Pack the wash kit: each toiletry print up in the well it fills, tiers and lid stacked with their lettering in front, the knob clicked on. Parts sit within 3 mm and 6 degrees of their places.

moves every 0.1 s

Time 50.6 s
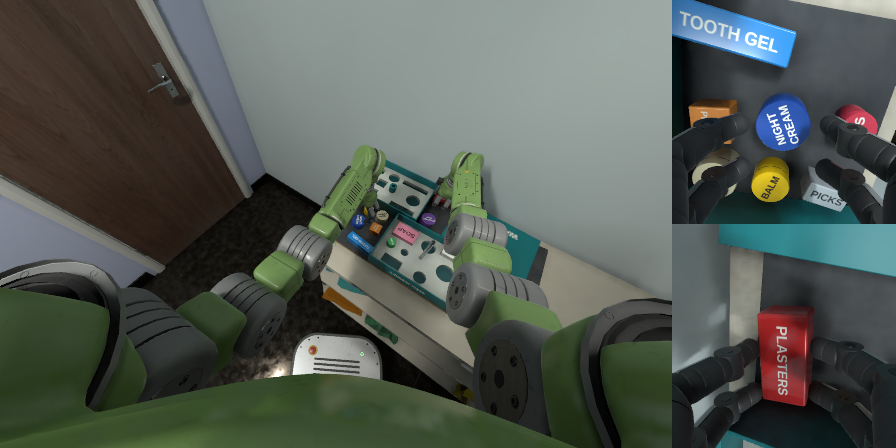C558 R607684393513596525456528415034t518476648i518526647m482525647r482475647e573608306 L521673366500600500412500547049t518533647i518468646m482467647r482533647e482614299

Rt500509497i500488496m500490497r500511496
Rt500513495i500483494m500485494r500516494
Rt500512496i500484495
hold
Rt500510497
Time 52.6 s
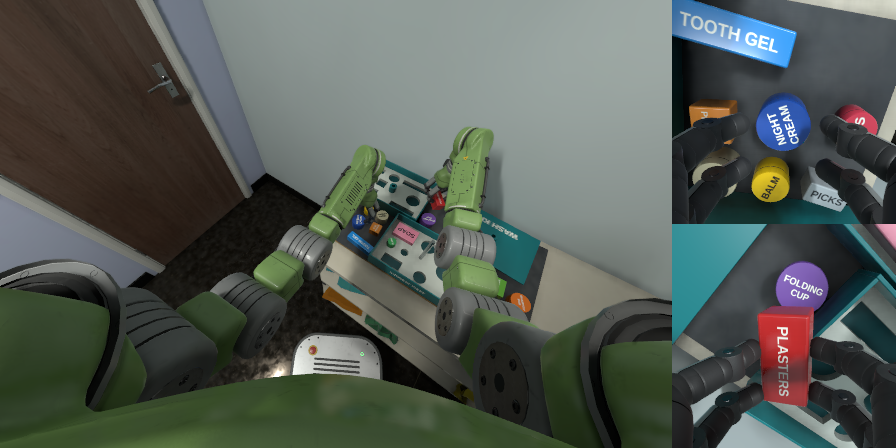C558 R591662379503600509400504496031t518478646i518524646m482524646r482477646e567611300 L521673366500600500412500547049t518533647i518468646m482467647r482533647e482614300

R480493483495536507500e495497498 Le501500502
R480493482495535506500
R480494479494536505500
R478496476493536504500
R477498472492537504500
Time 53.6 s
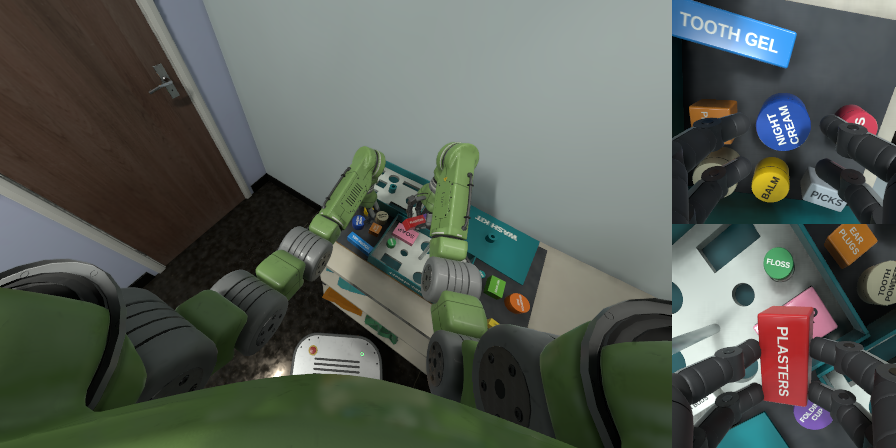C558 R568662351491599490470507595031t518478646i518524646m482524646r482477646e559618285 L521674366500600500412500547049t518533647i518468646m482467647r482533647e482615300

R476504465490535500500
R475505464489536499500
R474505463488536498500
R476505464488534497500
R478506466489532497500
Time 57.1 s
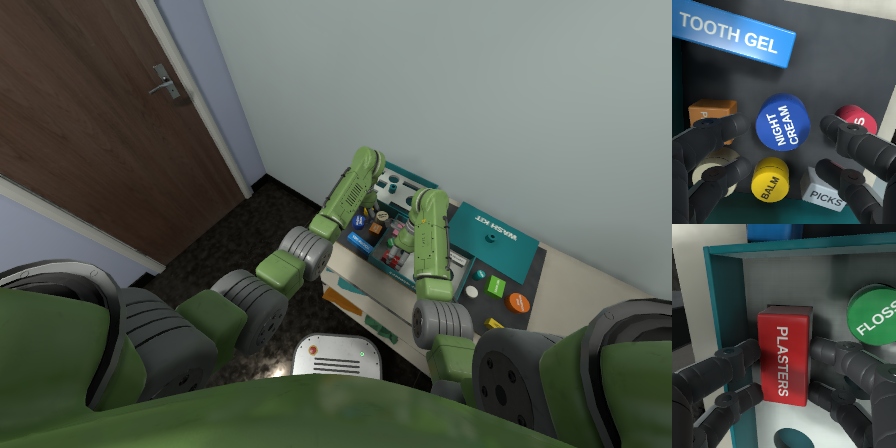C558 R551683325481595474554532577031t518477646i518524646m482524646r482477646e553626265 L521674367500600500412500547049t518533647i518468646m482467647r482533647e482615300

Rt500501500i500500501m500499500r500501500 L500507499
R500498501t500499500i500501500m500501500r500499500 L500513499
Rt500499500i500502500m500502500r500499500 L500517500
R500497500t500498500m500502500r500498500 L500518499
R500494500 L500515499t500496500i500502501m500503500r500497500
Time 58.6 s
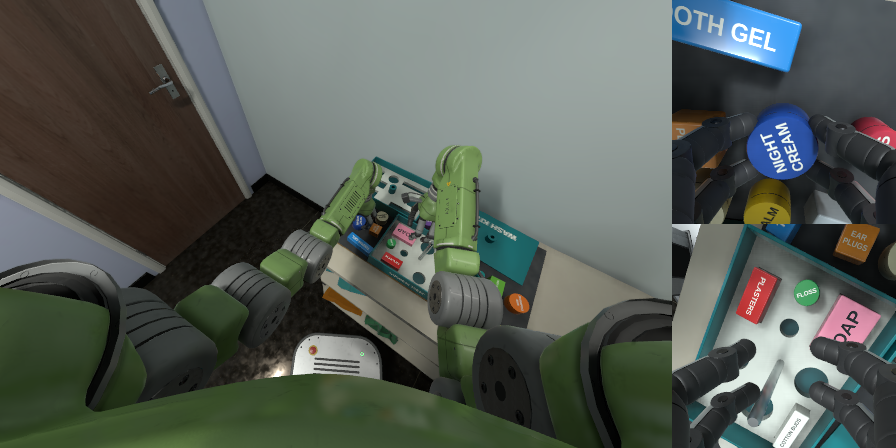C558 R565653338491599487507514599038t518473647i518527647m482527646r482473647e555604271 L521684367500600500412500547035t519524647i518473647m482474647r482524646e482619299

R537475497513464496500e506504490 L495483498500498500500i500515496m500514496
R536479488511467495500e505507485 L490478497500495500500
R529486486508474496500 L479475498500490500500t500489497m500515496r500488497
R519496489504482497500 L467478497500486500500t500488496i500517495m500517495r500487496
R509502494502490498500e501510497 L455482497500480500500t500487496i500519494m500518495r500485495
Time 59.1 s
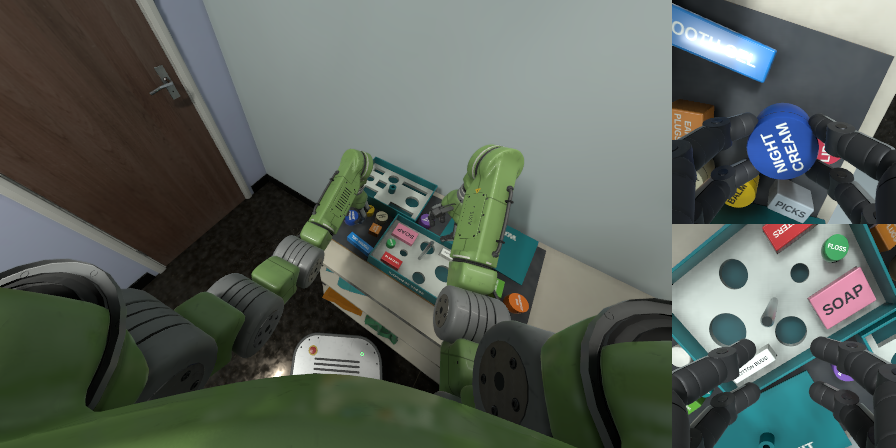C558 R580646335500600500461500592038t518473647i518527647m482527646r482473647e557606265 L511674366501600501405500532034t519524647i518474647m482475646r482524646e477621298

R503504498 L447486497499476500500
R500503499500499499500 L442487496499474500500r500484495
R499501499 L441486496499473501500
L441487495499472501500
L443487495500473501500
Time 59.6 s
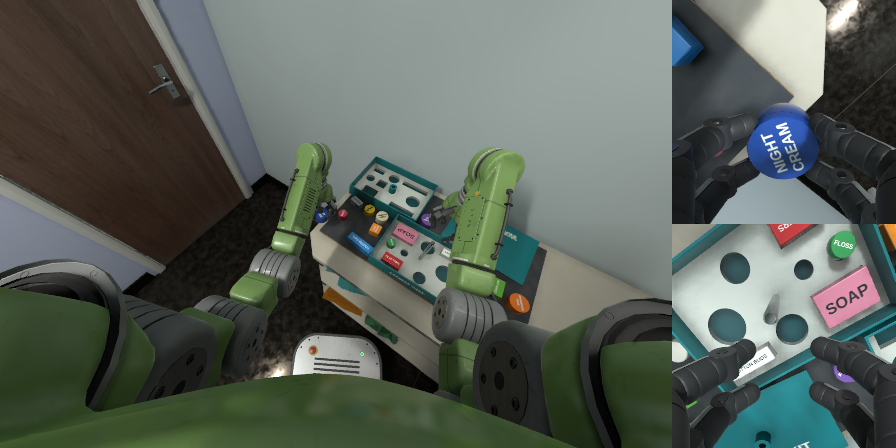C558 R581647334500600500459500591038t518473647i518527647m482527646r482473647e558609265 L482667364501600500401501485034t519524647i518474647m482475646r482524646e464626292

L449488496500477501500
L458490497499481501500
L470494498499486500500
L481496498500491500500
L490497499500495501500
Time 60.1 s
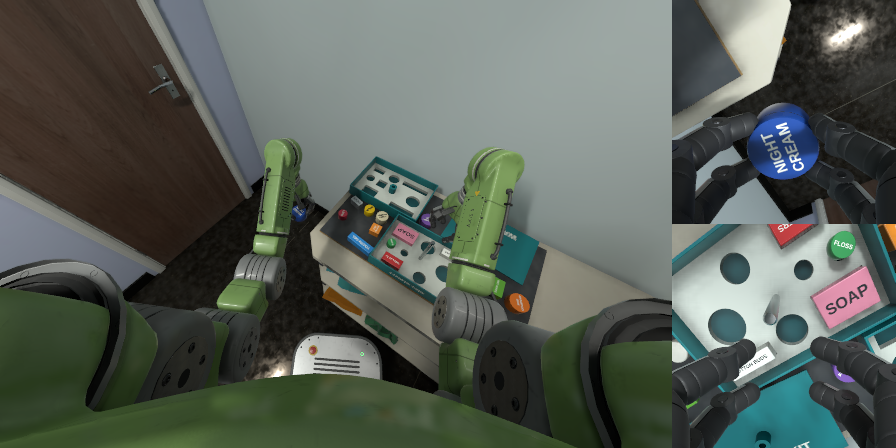C558 R581647335500600500459500591038t518473647i518527647m482527646r482473647e558609265 L465663363501600501409501459034t519524647i518474647m482475646r482524646e456627290

hold
L500499499
hold
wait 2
B500500498
B500500490
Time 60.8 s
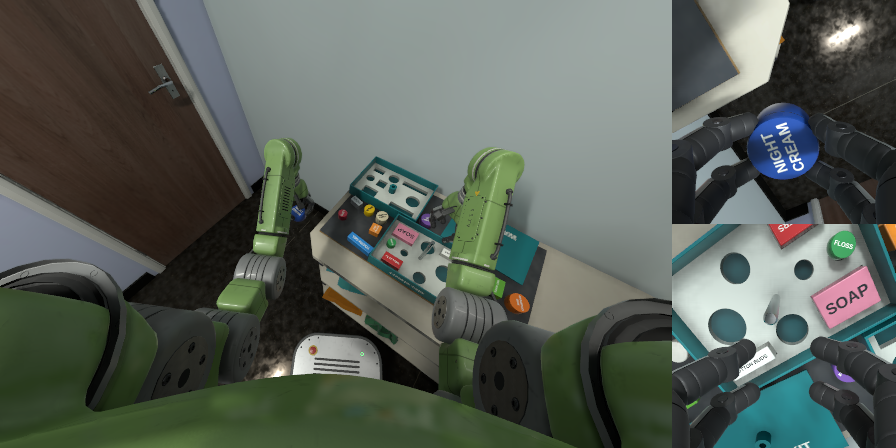C558 R581647335501600500459500591038t518473647i518527647m482527646r482473647e558609265 L465663363500600500409500458034t519524647i518474647m482475646r482524646e456626290

B500500479
B500500468
B500500458
B501500449
B501501440
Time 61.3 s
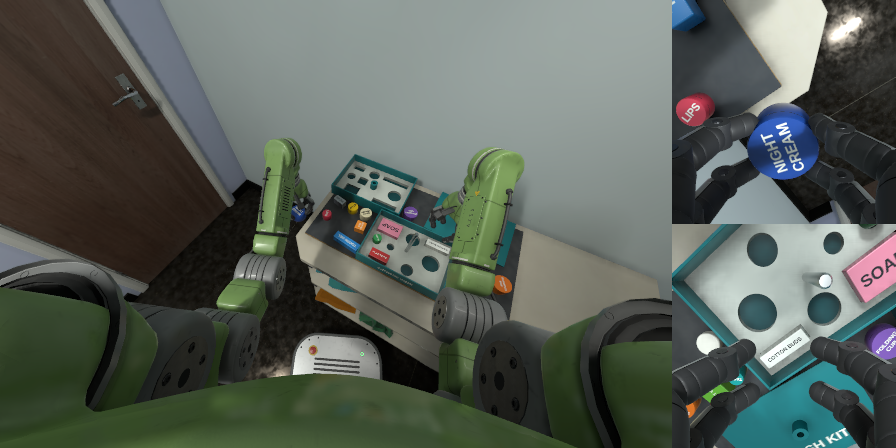C558 R581647335501600500459500591038t518473647i518527647m482527646r482473647e558609265 L465663363500600500409500458034t519524647i518474647m482475646r482524646e456626291

B500501433
B500500427
B501500422
B501500419
B500501418
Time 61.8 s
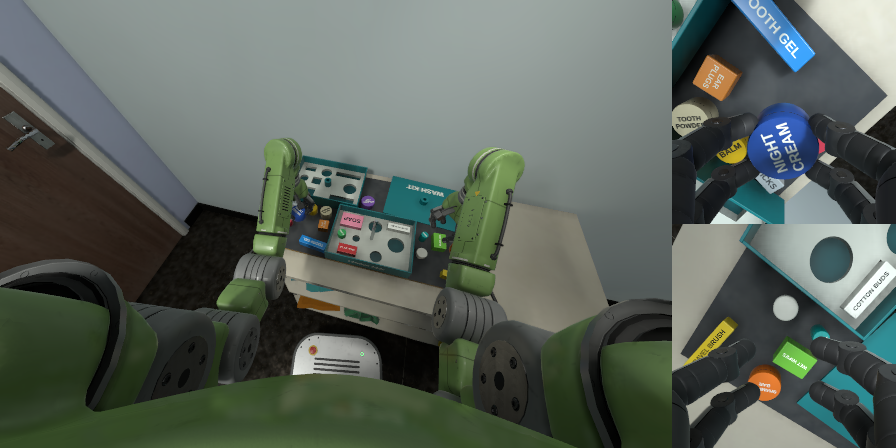C558 R581647335500600500459500591038t518473647i518527647m482527646r482473647e558609265 L465663363500600500409500458034t519524647i518474647m482475646r482524646e456626291

B500500418
B501500420
Lt499487496i501518494m501517495r501484495 B501500423
Li501518494m501517495r501484495 B501501427
Li501518494m501517495r501484495 B500501433
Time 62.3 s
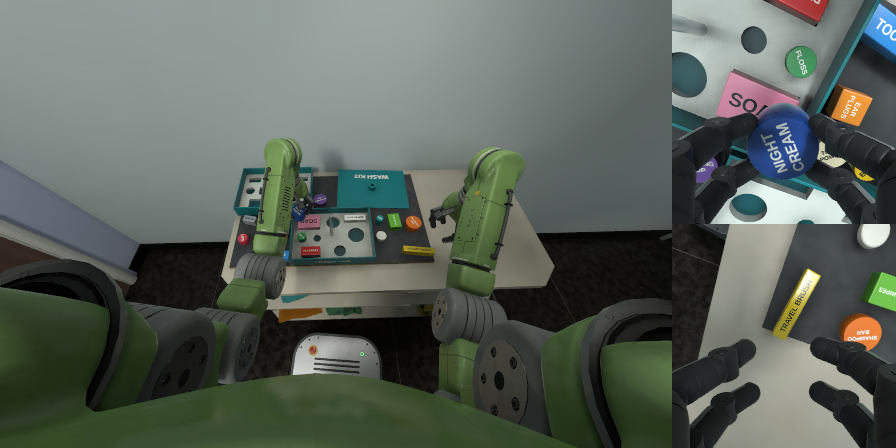C558 R581647335500600500459500591038t518473647i518527647m482527646r482473647e557609265 L465663363500600500409500458034t519524647i518474647m482475646r482524646e456626290

Li501518494m501518495r501484495 B500500441
Li501518494m501518495r501484495 B500500450
Li501518494m501517495r501484495 B501500459
Li501518494m501517495r501484495 B500500470
Li501518494m501518495r501484495 B500500480
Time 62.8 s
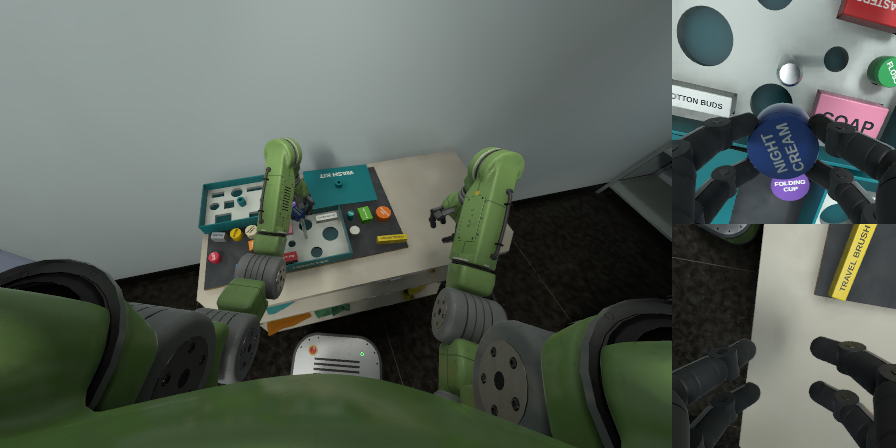C558 R581647335500600500459500591038t518473647i518527647m482527646r482473647e557609265 L465663363500600500409500458034t519524647i518474647m482475647r482524646e456626291

Li501518494m501518495r501484495
Li501518494m501518495r501484495
Li502518494m502517495r502484495
Li502518494m502517494r502484494
Li502518494m502518494r502484494
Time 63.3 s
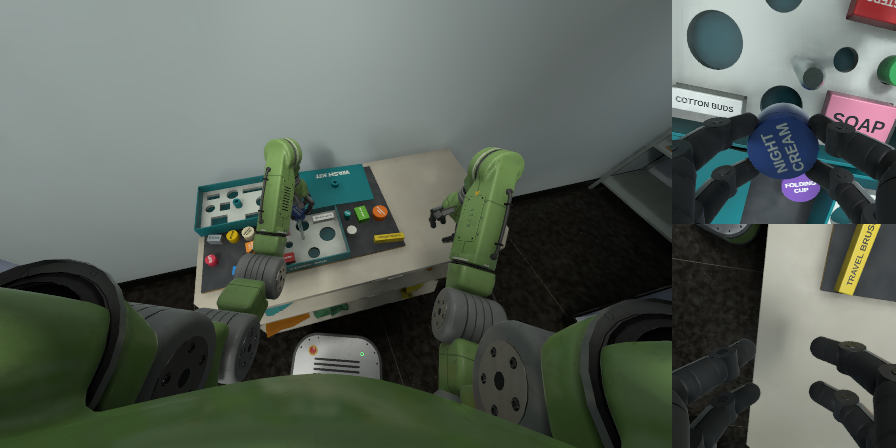C558 R581647335501600500459500591038t518473647i518527647m482527646r482473647e558609265 L465663363500600500409500458034t519524647i518474647m482475647r482524646e456626291

Li502518494m502518494r502484494
Li502518494m502517495r502484495
Li502518494m502517495r502484495
Li502518494m502517495r502484495
Li502518494m502517495r502484495
Li502518494m502517495r502484495
R498500500t500502500i500498500m500498500r500502500 L500502499i502518494m502517495r502484495
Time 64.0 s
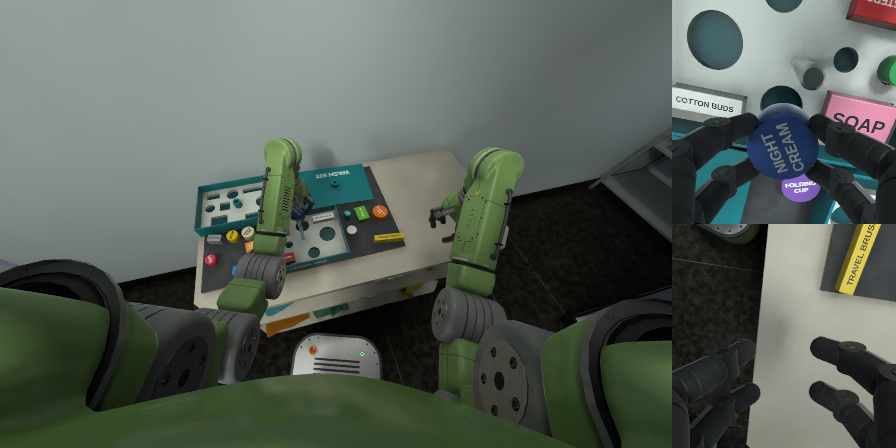C558 R581647335501600500459500591038t518473647i518527647m482527646r482473647e558609265 L465663363500600500409500458034t519524647i518474647m482475646r482524646e456626291

R494501504501499499500t500506498i500492498m500493498r500508498 L500510499i502518494m502517495r502484495
R486503510501497499500t500502500i500498500m500499500r500502500 L501519499i502518494m502517495r502484495e500506497
R477506517502496498500 L502527499t499487496i502518494m502517495r502484495
R469509524502495497500m500502501r500497501 L501527500i502518494m502517495r502484495
R462511530503494497500 L500520500i502518494m502517495r502484495
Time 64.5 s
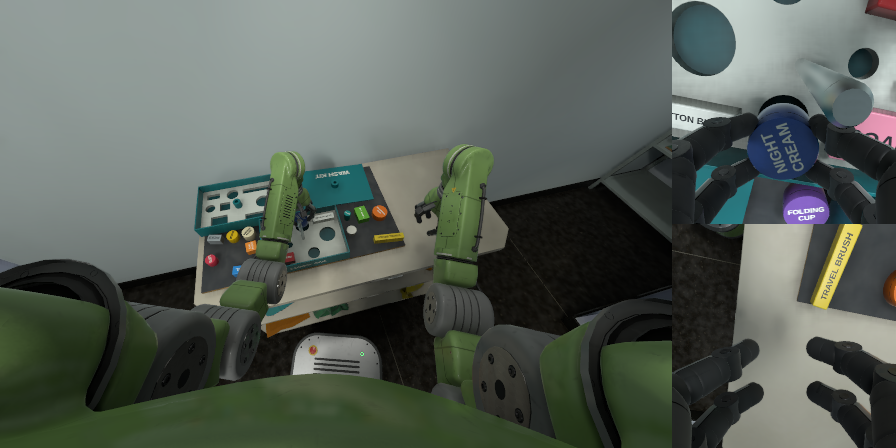C558 R570651344504600503454500589033t518475647i518524647m482525646r482476647e555612269 L465675363500600500409500458034t519524647i518474647m482475647r482524646e456630289

R458512533503493497500i500501500 L500511499501501500500i502518494m502517495r502484495
R457513534504492496500 Li502518494m502517495r502484495
R456513534504492496500 L500500498i502518494m502517495r502484495
R455513535504492496500 Li502518494m502517495r502484495
R456513535504492496500 Li502518494m502517495r502484495
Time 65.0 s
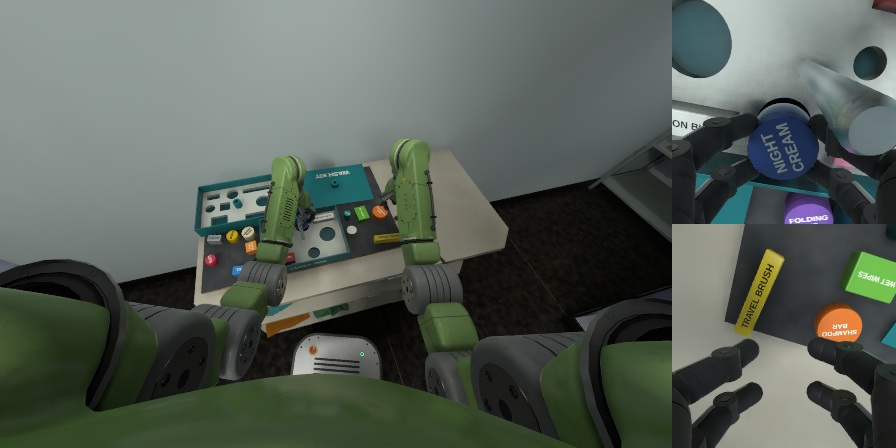C558 R548658362511599508442500581034t518475647i518525647m482525646r482475647e547616281 L466677363500600501409500459034t519524647i518474647m482475647r482524646e456631288

R457513534504492496500 Li502518494m502517495r502484495
R462512531503493497500 Li502518494m502517495r502484495
R469511524503494497500 Li502518494m502517495r502484495
R478510517502496498500 Li502518494m502517495r502484495
R488507509502498499500 Li502518494m502517495r502484495
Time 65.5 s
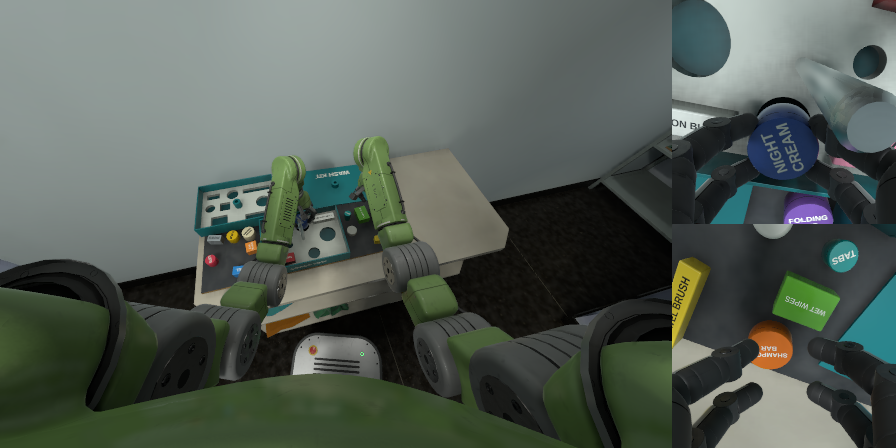C558 R531664375516598513434501575034t518475647i518525647m482525646r482475647e539615292 L466677363500600500409500459034t519524647i518474647m482475647r482524646e457631287

R496504503 Li502518494m502517495r502484495
Li502518494m502517495r502484495
R500500499 Li502518494m502518495r502484495
Li502518494m502518495r502484495
Li502518494m502518495r502484495
Li502518494m502518495r502484495
Li502518494m502518494r502484495
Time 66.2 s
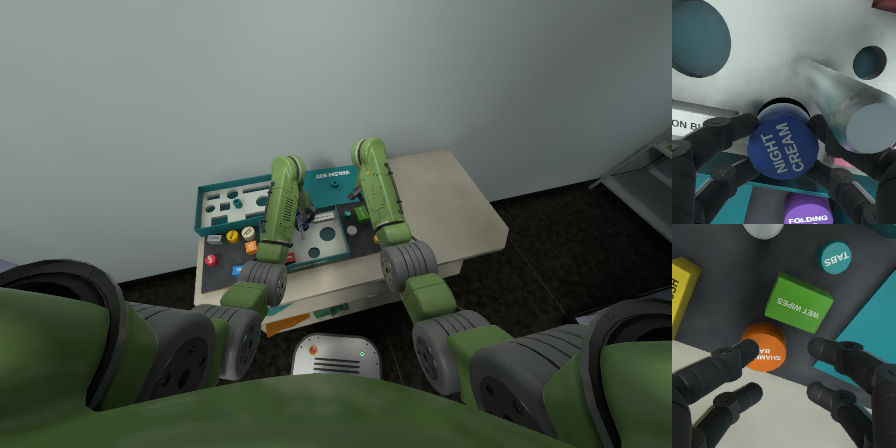C558 R531665376516598514434500575034t518475647i518525647m482525646r482475647e538615293 L466677363500600500409500459034t519524647i518474647m482475647r482524646e456631287

R502499498 L501499499i502518494m502518494r502484495
Li502518494m502518494r502484495
Li502518494m502518495r502484495
Li502518494m502518495r502484495
Li502518494m502518495r502484495
Li502518494m502518494r502484495
L500500499i502518494m502518494r502484495
L500502499i502518494m502518494r502484495
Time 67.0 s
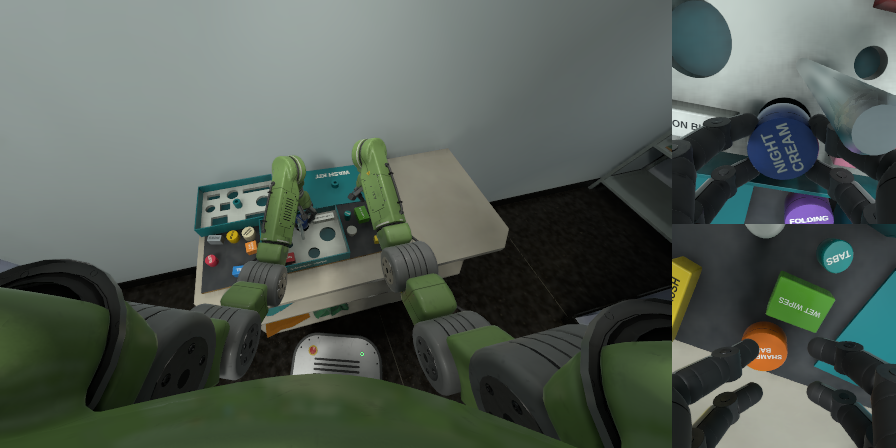C558 R531665376516598514434500575034t518475647i518525647m482525646r482475647e538615292 L466677363500600500409500459034t519524647i518474647m482475647r482524646e456631288

L500504498i502518494m502518495r502484495
L500506498i502518494m502518495r502484495
L500507499i502518494m502518495r502484495
L500507499i502518494m502518494r502484495
L500507499i502518494m502518494r502484495
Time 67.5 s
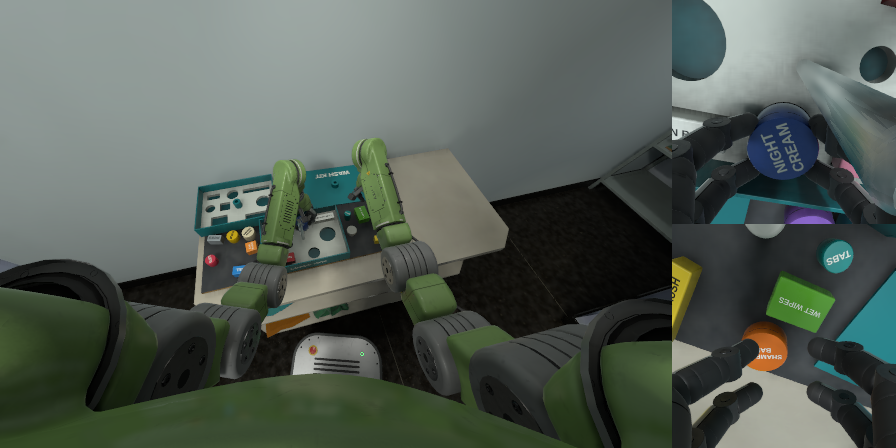C558 R531665376516598514434500575034t518475647i518525647m482525646r482475647e538615292 L466681363500600500409500459034t519524647i518474647m482475647r482524646e456633287

L500506499i502518494m502518494r502484495
L500504499i502518494m502518495r502484495
L500502499i502518494m502518495r502484495
Li502518494m502518495r502484495
Li502518494m502518494r502484495
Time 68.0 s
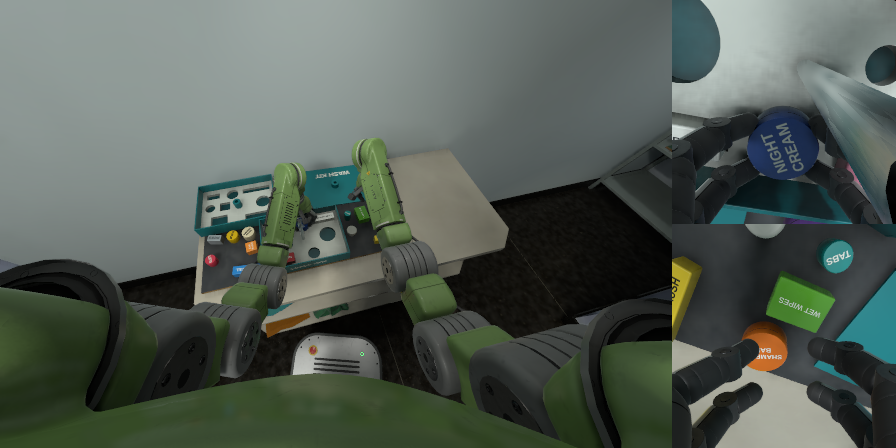C558 R531665376516598514434500575034t518475647i518525647m482525646r482475647e538615292 L466683363500600500409500459034t519524647i518474647m482475647r482524646e456633287

Li502518494m502518494r502484495
Li502518494m502518494r502484495
R500499499 Lt499489497i502515496m502514496r502487496
R495501499 Lt500496499i501506499m501506499r501495499
R489503500 Lt500501500i500499500m500499500r500501500
R479506500500499500500 Lt500501500i500499500m500499500r500501500
R470509501 L500498499t500502500i500498500m500498500r500502500
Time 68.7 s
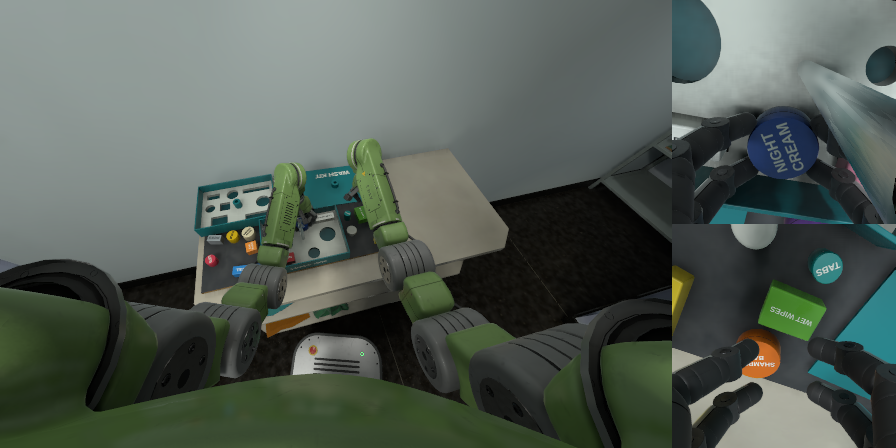C558 R526667377516598514433500574034t518475647i518525647m482525646r482475647e536615293 L466683363500600500409500459038t519526647i518472647m482473647r482525647e456633287

R468512501 L500496499t500502500i500498500m500498500r500502500
R471512501 L500494499t500505500i500495500m500495500r500505500
R480509500 L496490498r500505500
R489506499 L491486497500501500500t500497500i500504500m500503500r500498500
L481484495500502500500t500494499i500507499m500506499r500494499
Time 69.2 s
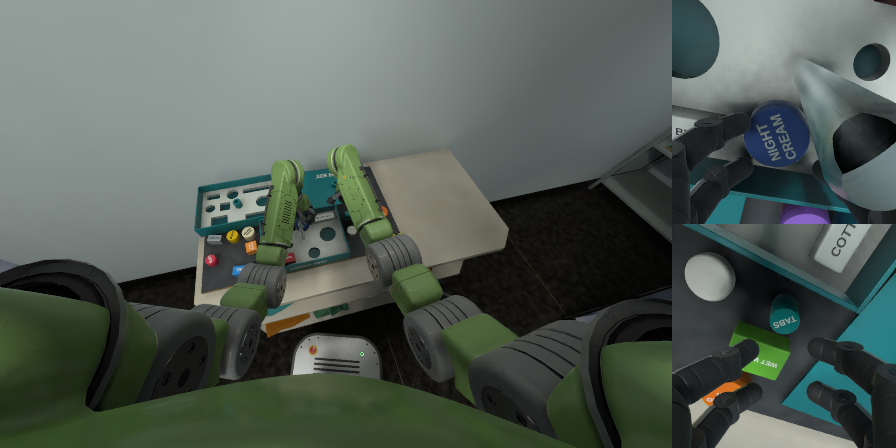C558 R514672377516598514433501574034t518475647i518525647m482525646r482475647e530614295 L464679362500600501409500459045t519530647i518468647m482469647r482530647e456632286

L470484493500503500500t500497500i500502500m500502500r500498500
R501499499 L458486491500504500500t500498500i500502500m500502500r500499500
L449489490499505500500i500501500m500501500r500500501
L444491489499505500500r500499500
L443493489500505501500
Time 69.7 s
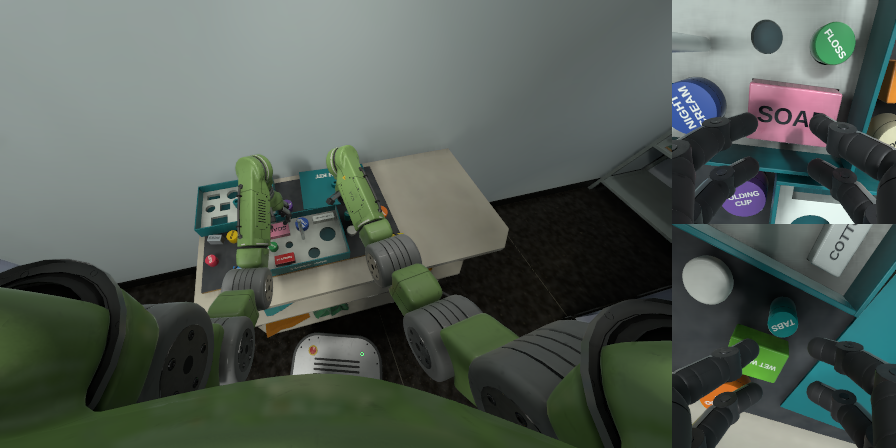C558 R514673377516598514433500574034t518475647i518525647m482525646r482475647e530614296 L441673358501600500406501466035t519525647i518474647m482474647r482526647e448631284

L444496488500505501500t500501500
L445499488499505501500
L446501489499505501500
L448503490500505501500
L455504491500505501500
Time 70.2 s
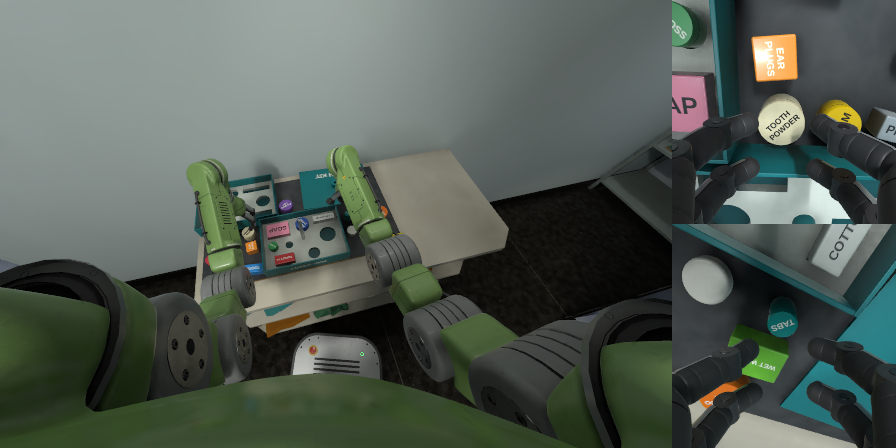C558 R514673377516598514433500574034t518475647i518525647m482525646r482475647e530614296 L412673353501600500403501475036t519526647i518474647m482474647r482525646e438630283

L464505492500504501500
L478504494
L490503496
L497501498
L500500499
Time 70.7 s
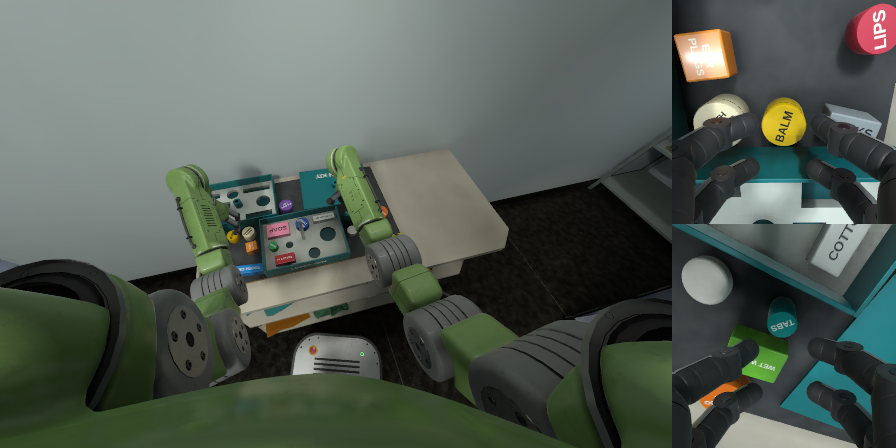C558 R514673377516598514433500574034t518475647i518525647m482525646r482475647e530614296 L401675350500600500402500479036t519526647i518474647m482474647r482525646e434630283

hold
hold
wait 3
L502498499
hold
L502499499500501500500
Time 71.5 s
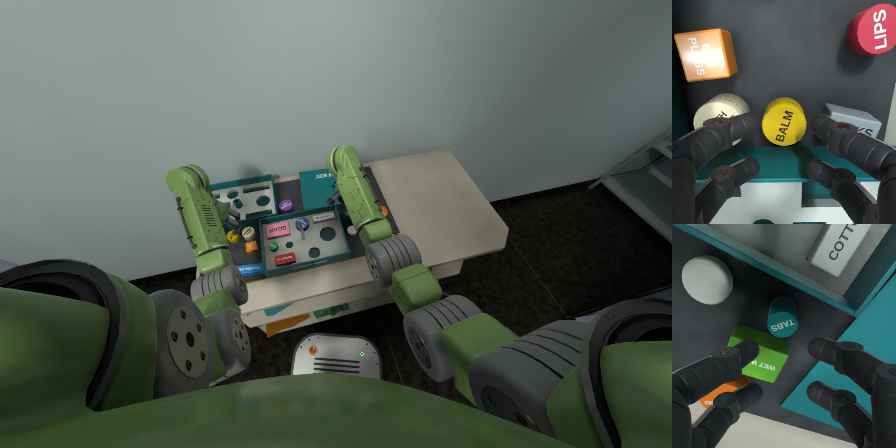C558 R514673377516598514433500574034t518475647i518525647m482525646r482475647e530614296 L401675351500600500402500479036t519526647i518474647m482474647r482525646e434630283

L501499499
hold
R501501499 L499497499
R501504499 L496494499
R501509498 L489489500
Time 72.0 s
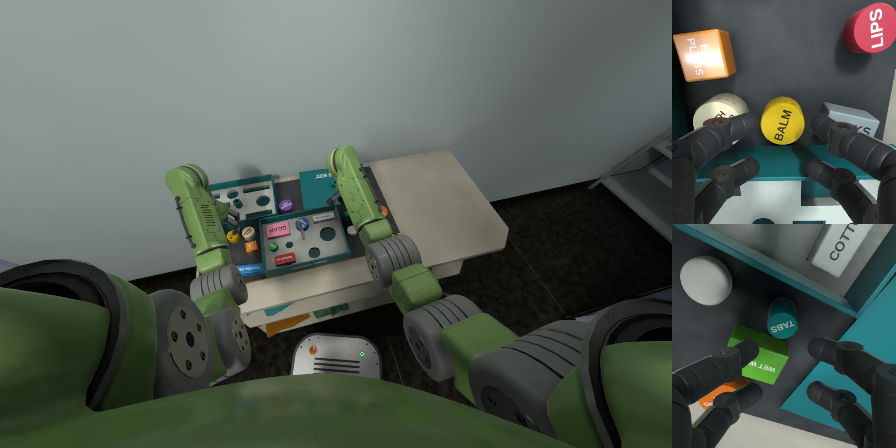C558 R514674377516598514433500574034t518475647i518525647m482525646r482475647e530615296 L400675351500600500402500480036t519526647i518474647m482474647r482525646e434629283

R501515498 L477484501
R501518498 L468482501
R500517499 L467486501
R501514499t500506500i500495500m500495500r500505500 L473491500
R501509498 L483496500
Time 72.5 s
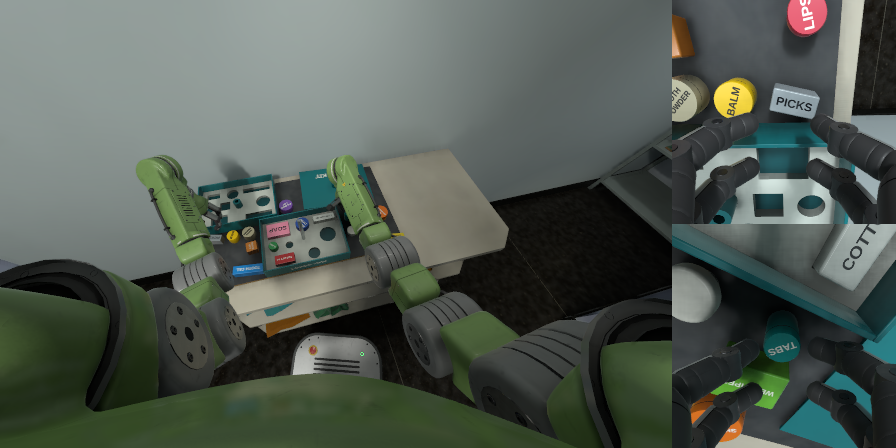C558 R514682377516598514433500574032t518476647i518524647m482524646r482476647e530617296 L386668351501600500402501480036t519526647i518474647m482474647r482525646e426623288

Rt500506500i500495500r500505500 L492498499
R501501498500500501500t500506500i500495500m500495500r500505500
R501500499t500501500i500499500m500495500r500505500
Rr500505500
Ri500500499m500495500r500505500
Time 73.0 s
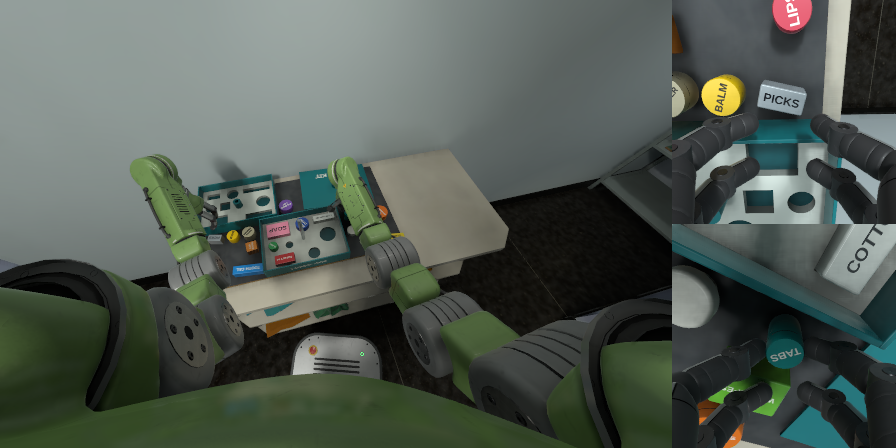C558 R514683377515598514433500574025t518481647i518521647m482517646r482484647e530617296 L384668352500600500402500480036t519526647i518474647m482474647r482525646e424623288

Rm500495500r500505500
Rm500495500r500505500
Rm500495500r500505500
Rm500495500r500505500
Rm500495500r500505500
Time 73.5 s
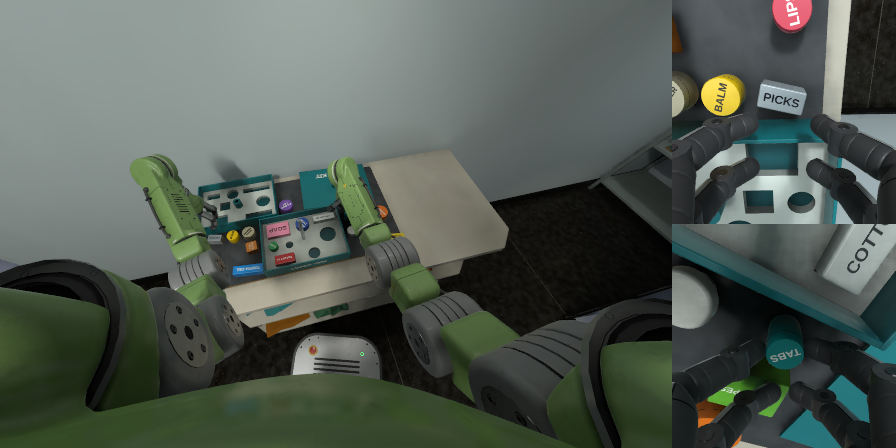C558 R514683377515598514433500574025t518481647i518522646m482510647r482490647e530617296 L384668352500600500402500480036t519526647i518474647m482474647r482525646e425623288

Ri500501500m500495500r500505500
Rt500503499i500499500m500499499r500502499
Rt500506498i500493498m500495497r500506497
Rt500509497i500488497m500490495r500510495
Rt500510496i500486495m500488494r500512494
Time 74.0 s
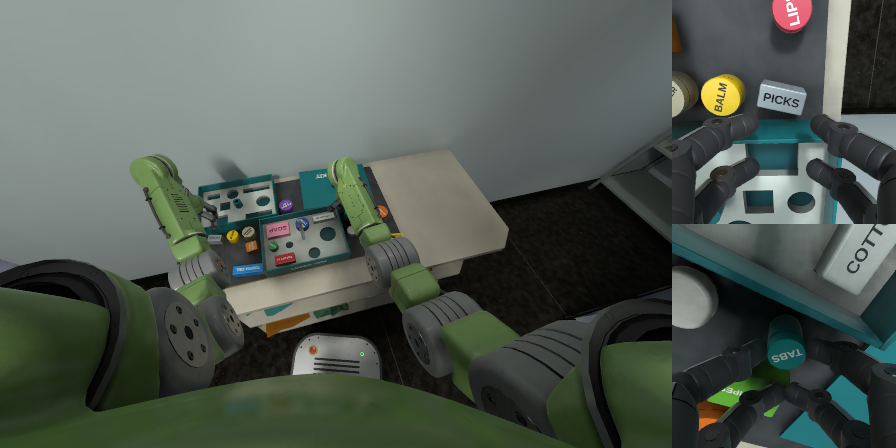C558 R514683377515598514433500574023t518483647i518521646m482507646r482494646e530617296 L384668352500600500402500480036t519526647i518474647m482474647r482525646e425623288

hold
R501497499
R501493499i500487496m500489495
R500487497
R499478493e499494496 Le499500501
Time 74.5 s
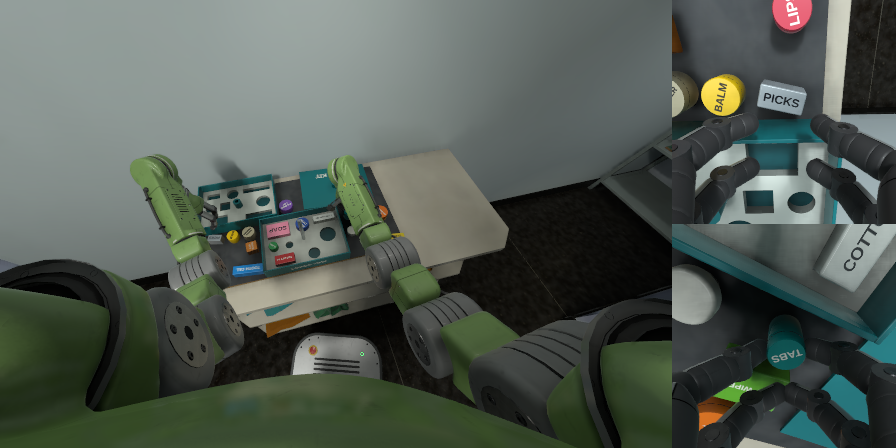C558 R514681377515598514433500574022t518483646i518521646m482506645r482495646e530617295 L384668352500600500402500480036t519526647i518474647m482474647r482525646e425623288

R496468488
R493460482500499500500
R490457476
R486457472
R480462469499499499500
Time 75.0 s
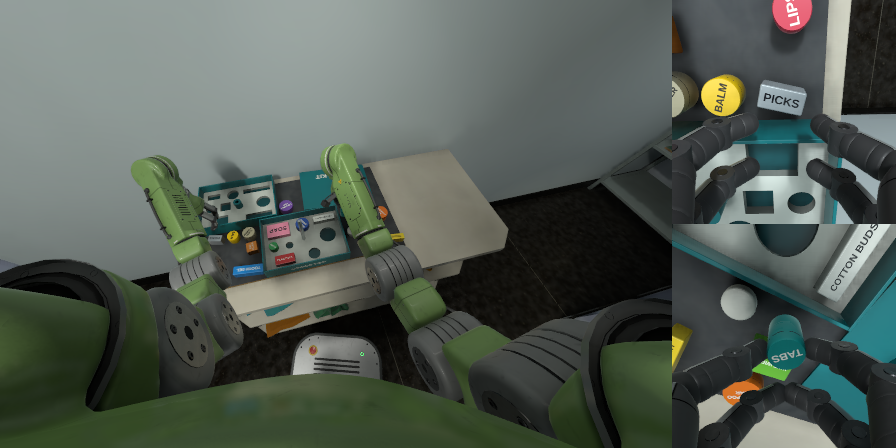C558 R509662367514598515432499573022t518483646i518521646m482506645r482495646e530615288 L384669352500600500402500480036t519526647i518474647m482474647r482525646e425624288

R474471468
R468481466
R461490465
R457496465
R455498465
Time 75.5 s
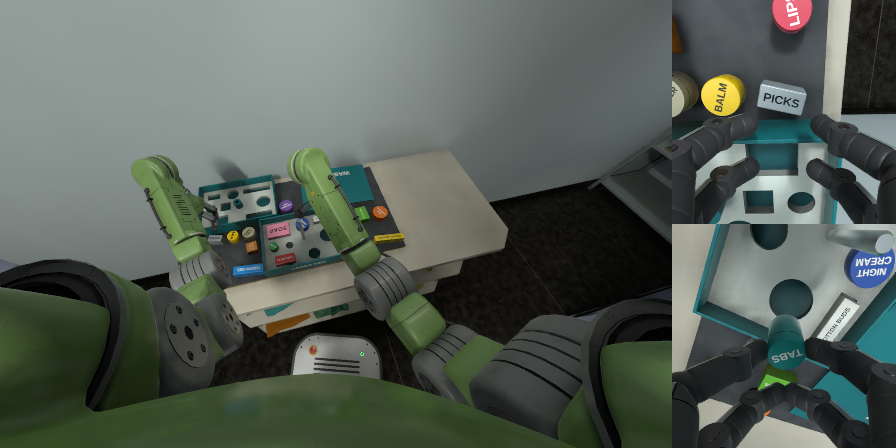C558 R491653350515598514431500573022t518483646i518521646m482506645r482495646e523613280 L384669352500600500402500480036t519526647i518474647m482474647r482525646e425624289

R455498470500500501500
R455497479
R456496489500499501500
R459496500e473482511 Le499501501
R465499508
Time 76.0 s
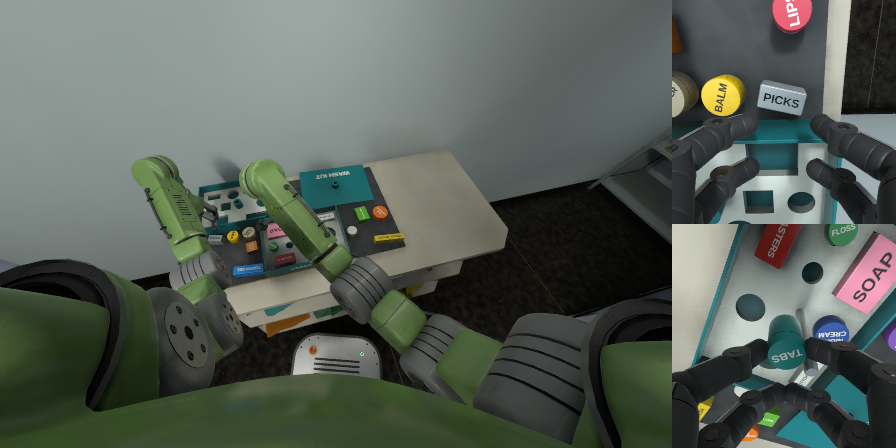C558 R467652342515598515431500572022t518483646i518521646m482506645r482495646e511609280 L384669352500600500402500480036t519526647i518474647m482474647r482525646e425624289

R474504510500499501500
R484509507
R493515503500499501500
R499519500
R501520499
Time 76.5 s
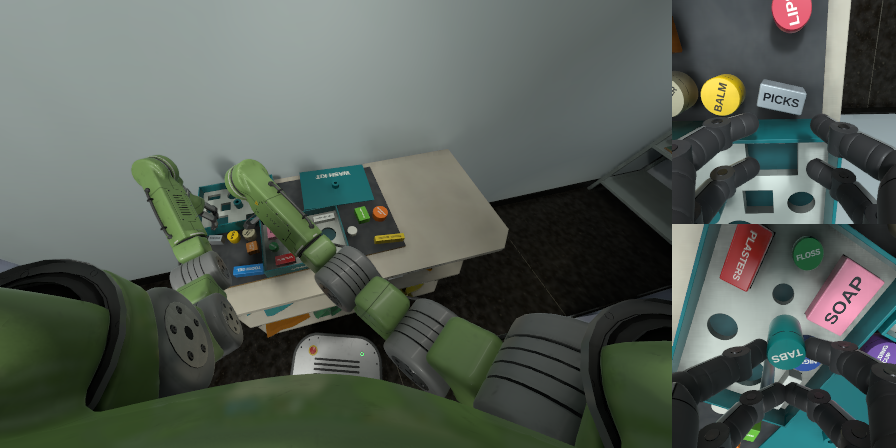C558 R459658345515598514430500572022t518483646i518521646m482506645r482495646e505608283 L384669352500600500402500480036t519526647i518474647m482474647r482525646e425624288

R502521499
R501521499
R501521499
R501520499
R501519499
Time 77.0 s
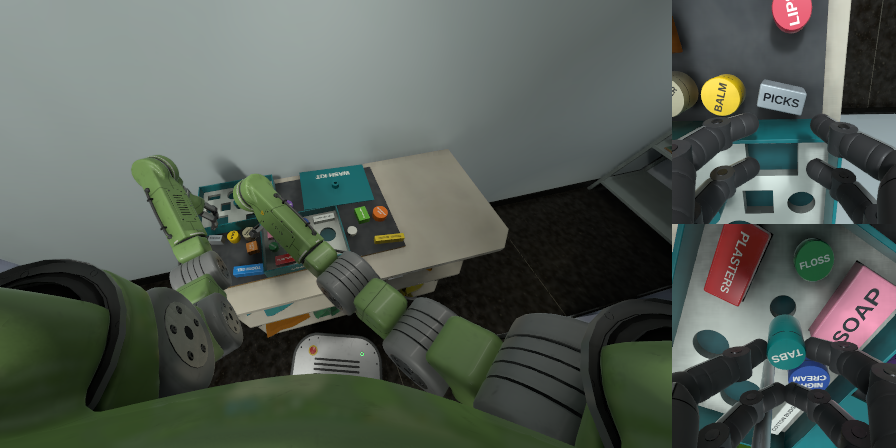C558 R459670345515598514430500572022t518483646i518521646m482506645r482495646e506612283 L384669352500600500402500480036t519526647i518474647m482474647r482525646e425624288

R501516499
R501512499
R501508498
R501504499
hold
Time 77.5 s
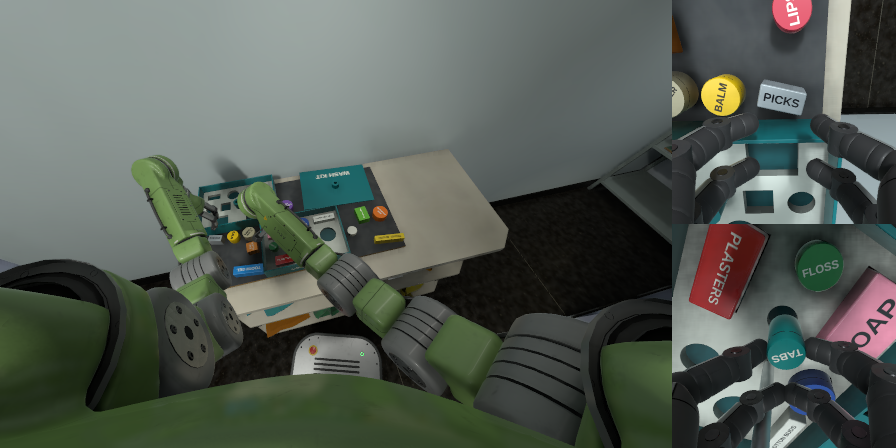C558 R459676345515598514430500572022t518483646i518521646m482506645r482495646e506614283 L384669352500600500402500480036t519526647i518474647m482474647r482525646e425624288

hold
hold
R502501498501500500500
R502503497
R502506496502500500500
R502507497
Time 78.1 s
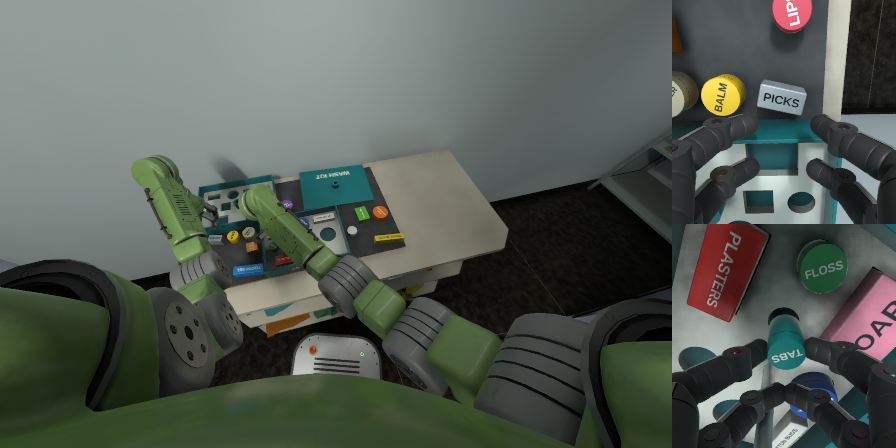C558 R459677345515598516430499572022t518483646i518521646m482506645r482495646e507616282 L384669352500600500402500480036t519526647i518474647m482474647r482525646e425624288

R502508497
R501506499501500500500
R501507499
R501506499
R501504499
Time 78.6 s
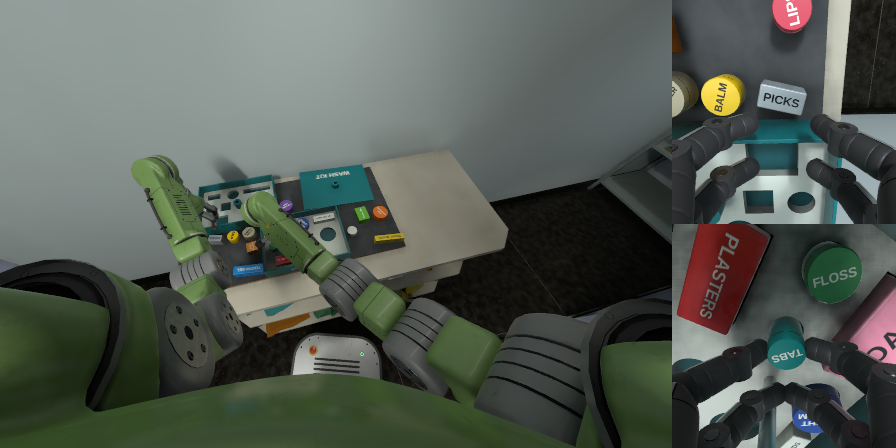C558 R459682344515597517430498572022t518483646i518521646m482506645r482495646e507617281 L384669352500600500402500480036t519526647i518474647m482474647r482525646e425624288

R501502499
hold
hold
Rt500508497i500486495
R501500499
hold
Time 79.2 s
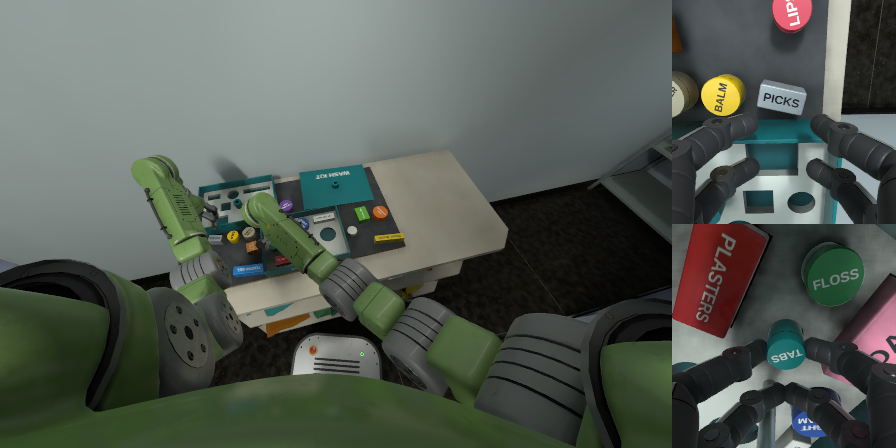C558 R459683344515597517430498572022t518483646i518521646m482506645r482495646e507617281 L384669352500600500402500480036t519526647i518474647m482474647r482525646e425624289

Rt500506498i500489497m500492496r500509496 L502499499
R501498499t500502499i500496499m500497499r500503499 L506500499
Rt500499500i500501500m500501500r500499500 L513503498
R501498498t500499500i500502500m500501500 L524507497
Rt500499500i500502500m500502500r500498500 L532509497
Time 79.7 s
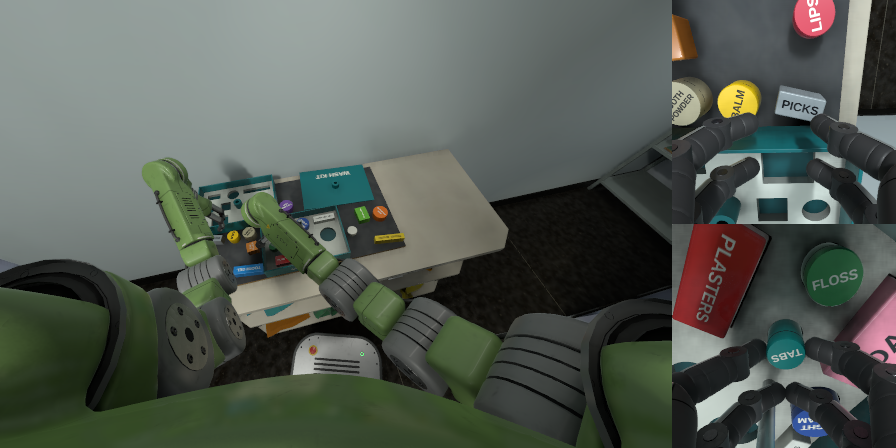C558 R459682344515597517430498572026t518481646i518523646m482508646r482493646e507617281 L391671351500600500402500480036t519526647i518474647m482474647r482525646e428626287

Rt500498500i500502500m500502500r500498500 L533511497
R502498499t500495500i500505500m500507500r500493500 L529511497500499500500
R501496499t500494500i500506500m500514500r500485500 L520509498
R501494499t500496500i500504500m500514500r500485500 L511506499
R500488499t500499500i500501500m500510501 L504503499
